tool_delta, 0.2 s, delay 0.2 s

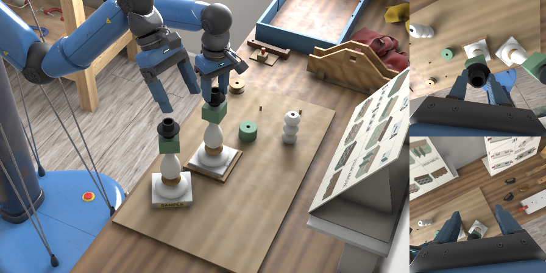R -48 812 941, 39 85 -36, -68 0 -74, 74. L 31 989 1168, 0 100 1, -83 0 -55, 41. Base. Camera 1267, 0 70 71, 100 -1 0

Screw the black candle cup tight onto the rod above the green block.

L500500500500500499460 B500500500
